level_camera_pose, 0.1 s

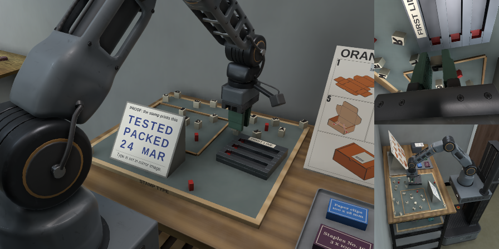R 130 389 733, -1 100 0, -59 -1 -81, 19. Base. Camera 469, 0 47 88, 100 0 0
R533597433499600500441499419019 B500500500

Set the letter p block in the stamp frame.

R541597421499600500441499419013
